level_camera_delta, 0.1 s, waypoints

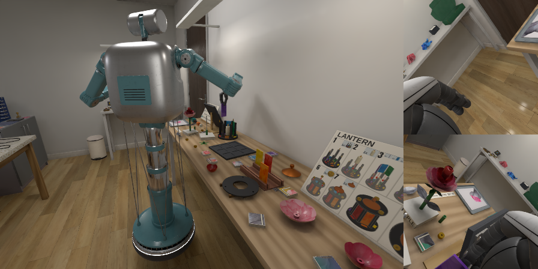R 169 227 1471, -3 100 2, -66 -3 75, 0, tips 15 39 124, 21 53 125, 3 52 125. L -631 257 1601, 0 100 0, 9 0 -100, 96, tips 15 12 123, 21 -106 124, 4 -106 125. Base. Camera 499, -1 31 95, 100 3 0

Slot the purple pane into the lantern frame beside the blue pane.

R495524517501493500501t500516494i499492497m501493496 L500499500500501500500 B500500500
